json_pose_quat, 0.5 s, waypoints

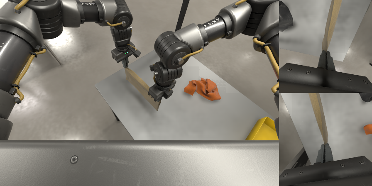R 394 -92 200, -1 0 -100, 63 -78 -1, 2. L 599 77 199, -1 0 -100, -64 77 0, 2. Base. Head 0 61. Camera 129 0 741, 48 0 -88, 0 -100 0
{"right": {"position": [0.394, -0.092, 0.200], "rotation": [0.003, -0.942, -0.335, 0.002], "gripper": 0.002}, "left": {"position": [0.599, 0.077, 0.199], "rotation": [0.003, 0.337, -0.941, -0.001], "gripper": 0.002}, "base": [0.000, 0.000, 0.000], "head": [0.001, 1.064]}

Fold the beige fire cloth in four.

{"right": {"position": [0.386, -0.091, 0.203], "rotation": [0.001, -0.942, -0.335, -0.004], "gripper": 0.000}, "left": {"position": [0.591, 0.077, 0.203], "rotation": [-0.002, 0.337, -0.941, 0.001], "gripper": 0.000}, "base": [-0.121, 0.000, 0.001]}
